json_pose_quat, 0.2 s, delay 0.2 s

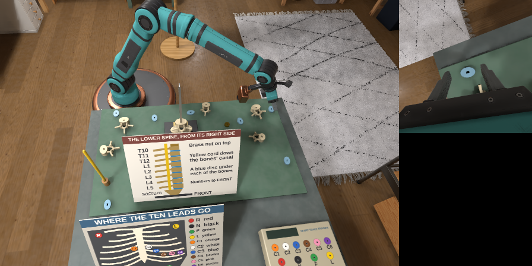R -194 893 67, -26 35 -90, 81 59 0, 64. Base. Camera 672 1024 989, -45 -29 -84, -60 80 4
{"arm": {"position": [-0.194, 0.893, 0.067], "rotation": [0.199, -0.441, -0.869, -0.102], "gripper": 0.064}, "base": [0.000, 0.000, 0.000]}

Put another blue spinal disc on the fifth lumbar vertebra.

{"arm": {"position": [-0.193, 0.896, 0.039], "rotation": [0.198, -0.448, -0.866, -0.103], "gripper": 0.056}}
